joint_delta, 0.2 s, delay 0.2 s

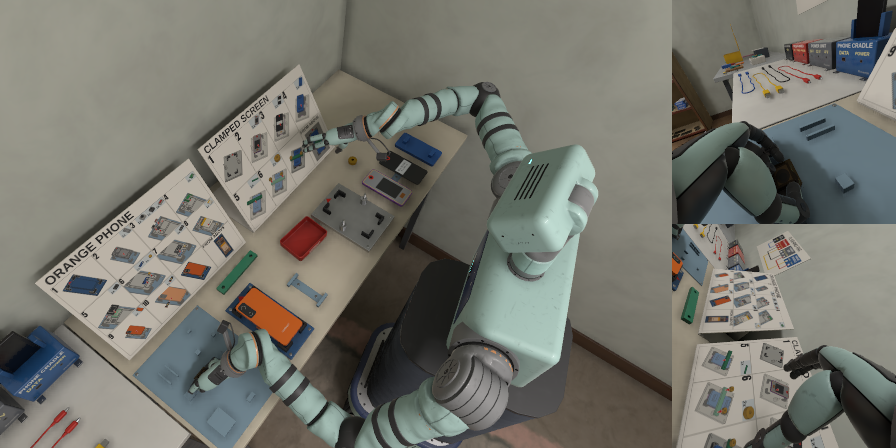R joints 55 77 -43 120 62 -51 38, 544 -225 229, 50 -3 -87, 69 62 38, 81, tips 13 -9 103, 18 88 104, 3 88 105. L joints 27 28 -10 90 20 -97 136, 578 376 2, 53 -8 -85, -16 -99 -1, 17, tips 14 -18 91, 14 -60 91, 5 -37 62. Torso joints 272. Base. Camera 251 484 1105, 16 -50 -85, -91 -41 7

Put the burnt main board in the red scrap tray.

R501498499498501499499500t500499500i500500501m501500500 L500502499494504510496493t500495499i500505500m500501500 B500500500
